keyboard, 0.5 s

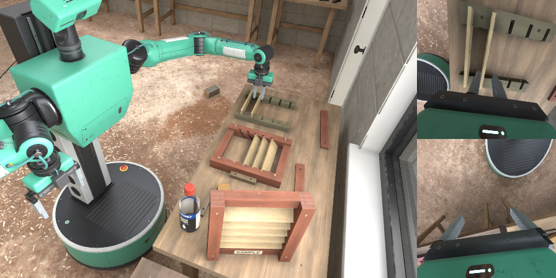R -374 654 467, 0 100 0, 48 0 88, 110. L 265 758 1146, 5 100 -2, 93 -5 -37, 26. Base. Camera 859, 2 67 74, 100 -4 0

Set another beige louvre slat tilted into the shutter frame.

L> d8 f48 w23 i1 j2
